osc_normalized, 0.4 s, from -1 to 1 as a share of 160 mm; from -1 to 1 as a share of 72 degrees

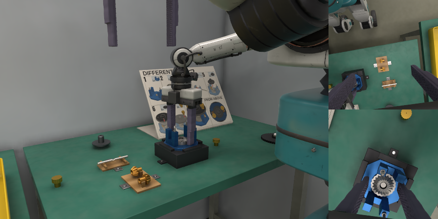R 502 57 67, 0 0 -100, -96 -27 0, 66. L 354 262 369, 0 0 -100, 0 100 0, 128. Base. Camera -154 526 351, 83 -51 -23, -53 -85 -1

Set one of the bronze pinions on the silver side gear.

[0.001, -0.001, 0.088, 0.000, 0.000, 0.000, -0.03, 0.000, 0.000, 0.000, 0.000, 0.000, 0.000, -1.00, 0.000, 0.000, 0.000]
